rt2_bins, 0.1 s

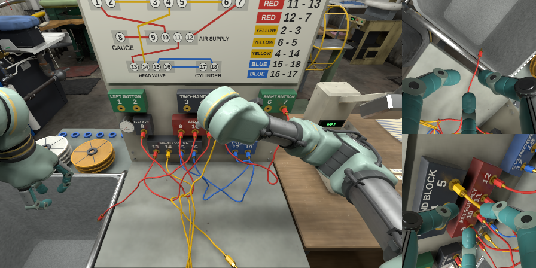R 569 -42 1204, 80 -1 -60, -59 15 -79, 31, tips 0 -23 147, 21 12 147, -21 12 147. L 373 359 1128, 5 13 -99, 34 93 14, 26, tips 0 21 146, 18 -10 146, -18 -11 146. Base. Head 0 40. Camera 111 2 1535, 76 0 -65, 0 -100 0

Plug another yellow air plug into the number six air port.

0 109 133 122 145 139 112 200 128 128 128 128 128 128 128 128 128 128 128 128 128 128 128 208 128 128 128 128 128 128 128 128 128 128 128 128 128 128
